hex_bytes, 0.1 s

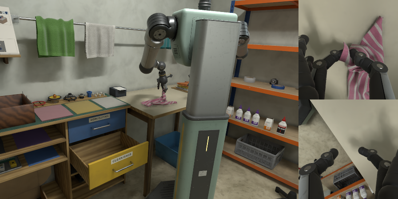R 428 403 1699, -13 99 7, -28 -11 96, 40, tips 0 -29 145, 23 100 131, 0 28 147, -23 102 129. L 159 426 1701, 21 95 24, 40 14 -91, 0, tips 0 10 144, 23 -80 144, 0 -7 145, -23 -80 144. Base. Camera 1286, 2 29 96, 100 -6 0

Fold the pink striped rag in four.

8B182182580980A802B358008008008008008008007F28018008008007B57F07D680A802812FFF800800800800800800800800800800800800800800800
